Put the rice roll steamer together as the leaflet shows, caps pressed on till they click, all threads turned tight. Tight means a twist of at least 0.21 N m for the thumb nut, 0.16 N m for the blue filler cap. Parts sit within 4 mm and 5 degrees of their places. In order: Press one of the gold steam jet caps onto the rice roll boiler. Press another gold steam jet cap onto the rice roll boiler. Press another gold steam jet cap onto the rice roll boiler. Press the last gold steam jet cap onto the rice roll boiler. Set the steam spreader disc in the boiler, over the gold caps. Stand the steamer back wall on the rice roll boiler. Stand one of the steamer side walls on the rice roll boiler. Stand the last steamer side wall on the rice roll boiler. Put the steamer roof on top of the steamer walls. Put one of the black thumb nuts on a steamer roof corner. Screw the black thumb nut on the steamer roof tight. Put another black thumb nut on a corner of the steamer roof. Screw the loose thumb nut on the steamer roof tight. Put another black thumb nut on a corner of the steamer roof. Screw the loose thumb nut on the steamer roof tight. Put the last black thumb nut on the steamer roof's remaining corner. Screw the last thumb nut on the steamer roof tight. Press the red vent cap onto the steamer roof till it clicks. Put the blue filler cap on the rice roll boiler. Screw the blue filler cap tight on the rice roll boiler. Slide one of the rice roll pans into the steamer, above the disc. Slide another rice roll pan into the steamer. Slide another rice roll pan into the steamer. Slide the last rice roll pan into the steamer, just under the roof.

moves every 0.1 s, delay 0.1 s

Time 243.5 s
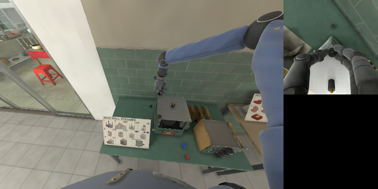C546 R541663412500600500581500559015t500483674i515517677m485522677e615522352

R498502498
R499503498
R499504499
R499504499
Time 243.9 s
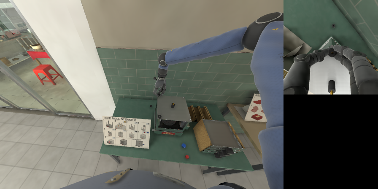C546 R541664412500600500581500559015t500483674i515517677m485522678e615523352

R499503499
hold
hold
R499501499500517500500t500523489i500482493m500478492
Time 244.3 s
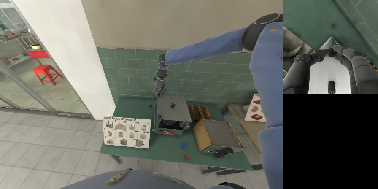C546 R541665413500600500581500559015t500483674i515517677m485522677e615524353

R499501500500536500500t500522490i500484493m500480492
R500501501500547500500t500520491i500485494m500481493e506519501
R500501501500550500500t500519492m500482494
R500500501500551500500i500488496m500484495
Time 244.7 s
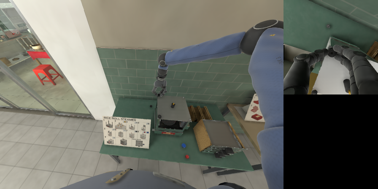C546 R541665413500600501599500512015t500481675i515516676m485521677e617528353

R500500500500552500500t500520491
R501500500500552500500i500489496
R501500500500552500500e507518499
R501500499500552500500
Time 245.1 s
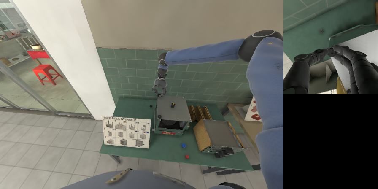C546 R542665414500600500581500441016t500481675i515517677m485521677e620536353

R501500499500551500500m500485495
R501500499500551500500
R501500498500551500500e507518498
R501500498501551500500
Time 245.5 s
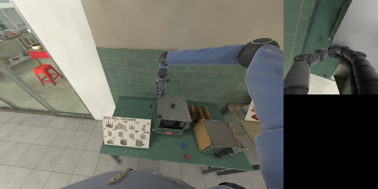C546 R543665414500600500520500402016t500481675i515517677m485521677e623542352

R500500498501552500500
R500499497500551500500e505515498
R500500497500551500500
R499500497500551499500
